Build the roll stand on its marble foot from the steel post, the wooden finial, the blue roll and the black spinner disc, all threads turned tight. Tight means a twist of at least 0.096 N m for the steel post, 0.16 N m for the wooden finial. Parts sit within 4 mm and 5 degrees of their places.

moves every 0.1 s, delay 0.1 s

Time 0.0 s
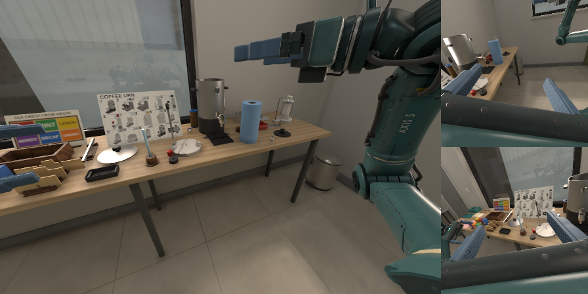C530 R512500332419508559559505581110e590561315 L415538308583507556549538422110e388597241

hold
R500498500 L500498500
R500494500e500494500 L500494500e500494500
R500488500e500487500 L500488500e501487499
R500482500e500482500 L500482500e501481499
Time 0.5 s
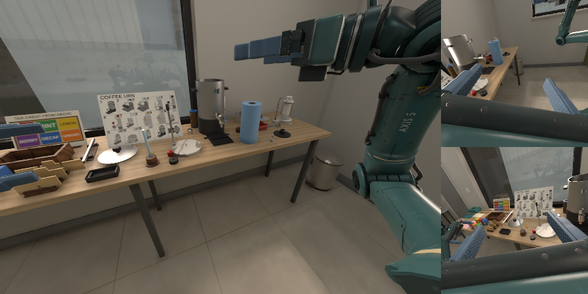C530 R512500332419508559559505581110e590562315 L415538308583507556549538422110e387597242

R500477500e500477500 L500477500e499478501
R500474500e499474502 L500474500e498476502
R500475500e499475502 L500475500e498476502
R500478500e500478500 L500478500e499479500
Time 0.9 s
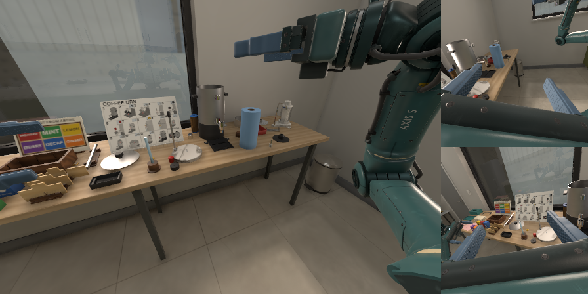C530 R512498332419508559559505581110e590560315 L415536308583507556549538422110e387595242

R500480500e500480500 L500480500e500481500
R500481500e500481500 L500481500e501481500
R500481499e500481500 L500481500e501481500
R500480500e500480500 L500481500e500480499
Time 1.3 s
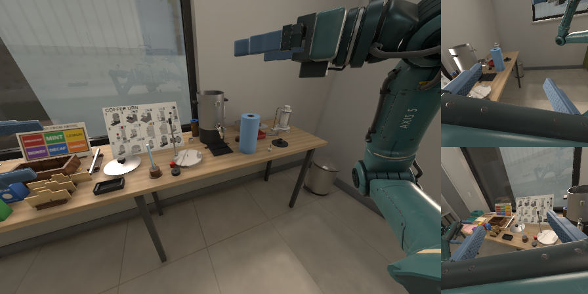C530 R512498332419508559559505581110e590561315 L415536308583507556549538422110e387597242

R500480500e500480500 L500480500e500480499
R500480500e500480500 L500479500e500480500
R500481500e500481500 L500480500e500480500
R500480500e500480500 L500480500e500480500
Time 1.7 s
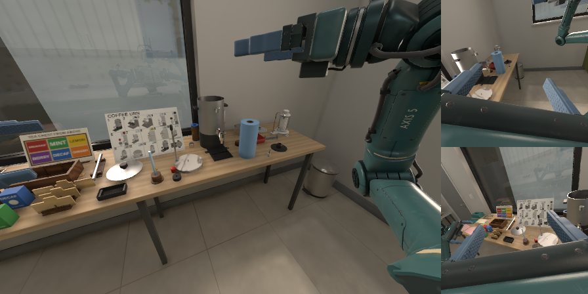C530 R512498332419508559559505581110e590561315 L415536308583507556549538422110e387597242

R500480500e500480500 L500481500e501481500
R500481500e501481499 L500481500e501481500
R500485500e501484498 L500485500e502483498
R500490500e501490498 L500490500e503488497
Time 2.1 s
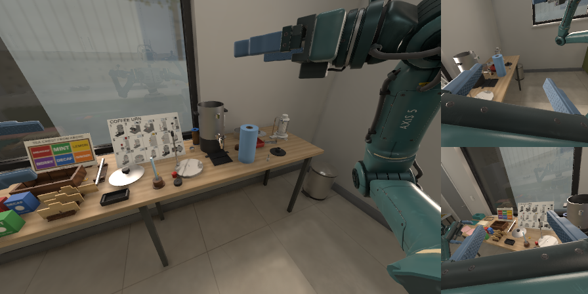C530 R512499332419508559559505581110e590561315 L415537308583507556549538422110e387597242

R500495500
hold
hold
hold
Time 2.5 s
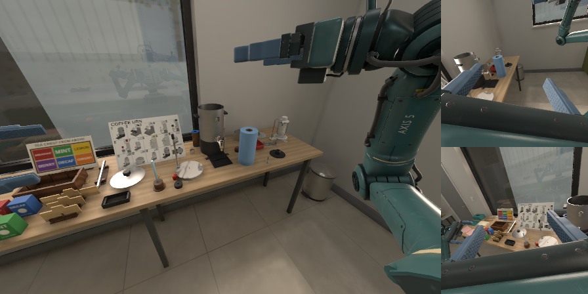C530 R512500332419508559559505581110e590562315 L415538308583507556549538422110e388597241

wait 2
B502502500
B505505501
B509508502
B513511502
